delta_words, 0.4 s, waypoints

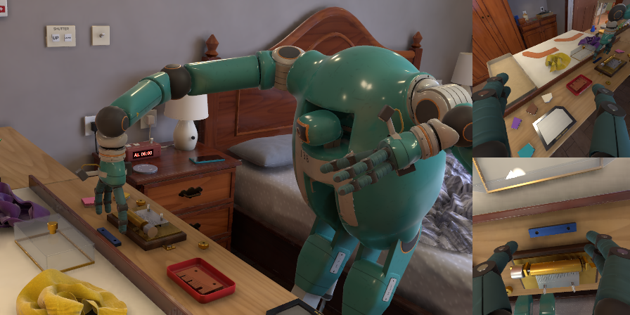R -257 574 1246, 1 100 -1, -54 1 84, 108, tips 0 -63 145, 12 62 147, -12 62 147. L 195 323 932, -91 41 -8, -1 17 99, 126, tips 0 75 145, 12 -74 147, -12 -74 147. Base. Camera 630, 2 31 95, 100 -7 0

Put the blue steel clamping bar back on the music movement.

R left 4 down 42 away 2 cw 1 open 1i500500500m500500500 L right 0 tipaway 0 B500500500
